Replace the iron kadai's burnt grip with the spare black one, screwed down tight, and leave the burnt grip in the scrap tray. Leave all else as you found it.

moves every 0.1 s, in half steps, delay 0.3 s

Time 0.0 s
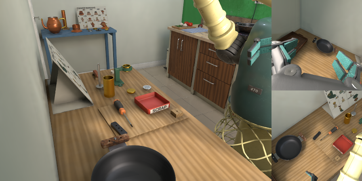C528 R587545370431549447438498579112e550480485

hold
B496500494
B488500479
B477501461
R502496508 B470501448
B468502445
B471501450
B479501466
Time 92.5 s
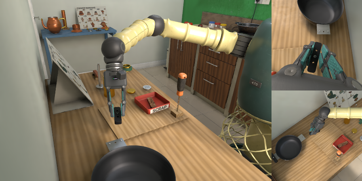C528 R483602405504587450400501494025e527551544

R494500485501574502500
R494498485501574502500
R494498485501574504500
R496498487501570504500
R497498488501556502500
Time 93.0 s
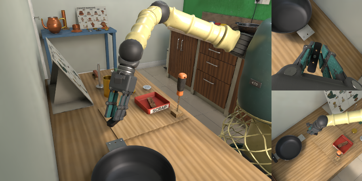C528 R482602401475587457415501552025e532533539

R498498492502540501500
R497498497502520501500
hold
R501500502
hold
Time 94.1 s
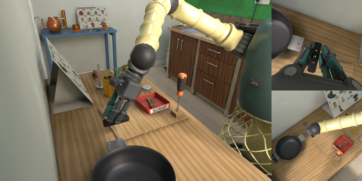C528 R481602398455587479457500590025e538520521

R506504432
R506506432
R504508441498500501500
R503512460
R502514479
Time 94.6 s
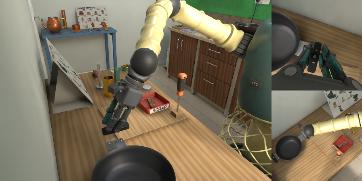C528 R481603386455587480458500591025e539522511

R502510491
hold
hold
hold
hold
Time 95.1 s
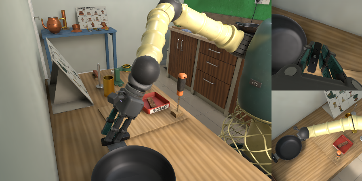C528 R482606378455587479458500591025e539526502

R501500502
R501502502501500502500
R501504502
R502506499
R500508500
R500508500
R500508500
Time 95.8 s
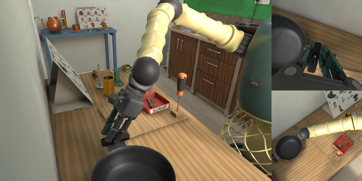C528 R482607378454586479458500591025e539526502

R501498498
hold
hold
hold
hold
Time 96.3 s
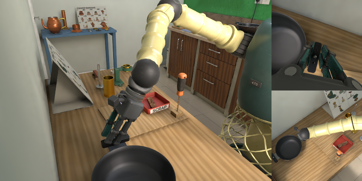C528 R481608378454586479458500591025e539526502

hold
R502498499
R502500499
R502504499
R502506499
R502508499
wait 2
R500500500
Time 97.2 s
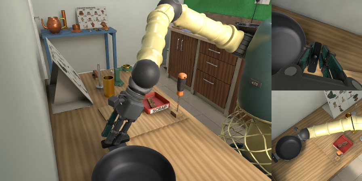C528 R482608378454586479458500591025e539526502

hold
hold
hold
R500500500500500500515
R500500500500500500507
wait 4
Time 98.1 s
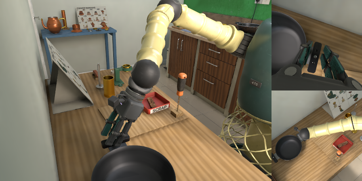C528 R482609379454587479458500591040e539527502

R502494499
R501482498
R504466501500498500500
R513448511501492498500
R526438526504484493526
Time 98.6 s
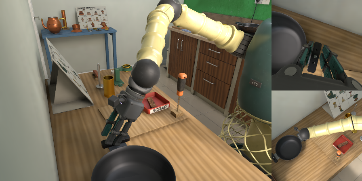C528 R482608378454587479458500591032e539526502

R549438547507472488500
R568446564510460485500
R579448573513452482500
R581450575515452481500
R581450573518452482500
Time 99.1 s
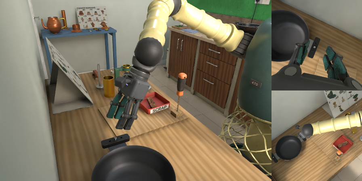C528 R490594386463590476444499583058e539520512

R581448575518450484500
R582448576521450486500
R580450577521450488500
R582454576522450490500
R584460578521450492500
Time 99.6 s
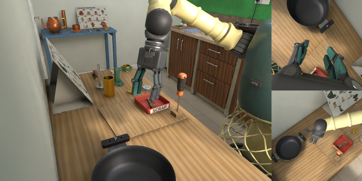C528 R511580405486596477414499550058e539517535

R586470582521448494500e508494550
R586480582520448496500e506500550
R581494579516450498500
R572500569514456498500
R552502550510468497500
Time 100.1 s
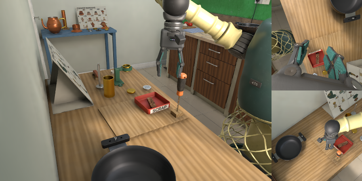C528 R534570426498600492400499506058e542513550

R531504529506480498500
R514504513
R505502503
hold
hold
